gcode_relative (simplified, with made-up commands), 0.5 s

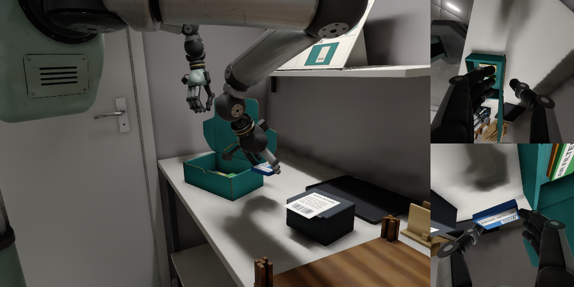R 550 -213 905, 60 -6 -80, 34 92 19, 71, tips 0 -44 144, 23 36 147, 0 45 147, -23 45 147. L 650 141 1036, -1 -13 -99, 100 -5 0, 25, tips 0 23 145, 23 -21 147, 0 -20 146, -23 -21 147. Base. Camera -128 -653 1186, 70 67 -26, 68 -73 -6

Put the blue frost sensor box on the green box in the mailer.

T1 G91 G1 X15.9 Y112.1 Z-3.5 A0.1 B-0.1 C3.1 S55.5
T2 G91 G1 X-0.2 Y0.6 Z0.1 A0.0 B0.0 C0.0 S25.6
